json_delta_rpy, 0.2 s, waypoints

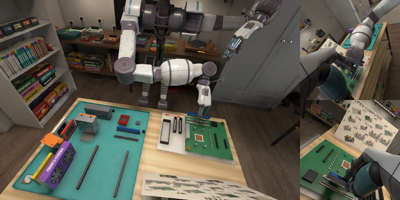R 554 308 99, 4 0 -100, 100 -7 4, 1, tips 22 48 153, 34 68 155, 10 70 154. L 330 430 386, 0 0 -100, -77 64 0, 119, tips 21 12 152, 34 -127 155, 9 -129 155. Base. Camera 1156 66 694, -74 -7 -67, -15 99 7

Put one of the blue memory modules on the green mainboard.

{"right": {"position": {"x": -5.1, "y": 9.1, "z": -17.0}, "rotation": {"roll": 0.3, "pitch": 0.1, "yaw": 0.1}, "grip": 0.00, "thumb": {"thumb_x": 3.7, "thumb_y": 27.1, "thumb_z": -11.1}, "index": {"index_x": -4.0, "index_y": -13.7, "index_z": -6.1}, "middle": {"middle_x": -1.7, "middle_y": -12.8, "middle_z": -6.7}}, "left": {"position": {"x": 0.3, "y": -0.7, "z": 0.1}, "rotation": {"roll": -0.1, "pitch": -0.1, "yaw": -0.1}, "thumb": {"thumb_x": 0.9, "thumb_y": 0.3, "thumb_z": 0.5}, "index": {"index_x": 0.1, "index_y": -1.7, "index_z": 0.0}, "middle": {"middle_x": 0.0, "middle_y": -0.6, "middle_z": 0.0}}}
